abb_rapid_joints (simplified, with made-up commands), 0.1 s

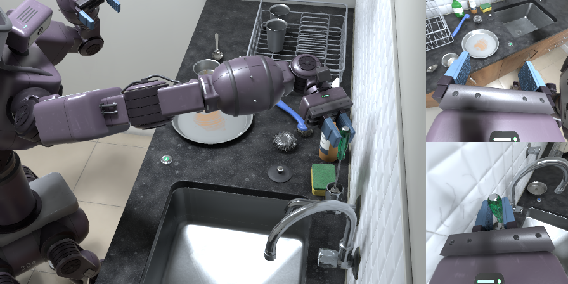R joints -21 130 32 47 -128 83 86, 623 -838 410, -22 -95 -24, -97 22 0, 21. L joints 80 28 0 143 -103 94 14, 491 34 316, 24 -90 -37, -97 -21 -11, 94. Torso joints 119. Camera -43 -1399 1210, 38 61 -69, 83 -56 -3
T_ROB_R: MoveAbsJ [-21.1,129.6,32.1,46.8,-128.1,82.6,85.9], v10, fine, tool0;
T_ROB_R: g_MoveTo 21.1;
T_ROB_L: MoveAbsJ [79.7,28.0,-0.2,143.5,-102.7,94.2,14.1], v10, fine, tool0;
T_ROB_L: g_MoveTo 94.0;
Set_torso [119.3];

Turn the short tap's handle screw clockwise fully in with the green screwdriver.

T_ROB_R: MoveAbsJ [-19.3,129.1,31.8,46.8,-128.5,82.5,84.1], v80, fine, tool0;
T_ROB_R: g_MoveTo 0.8;
T_ROB_L: MoveAbsJ [79.9,28.0,-0.2,143.6,-102.6,94.2,14.4], v20, fine, tool0;
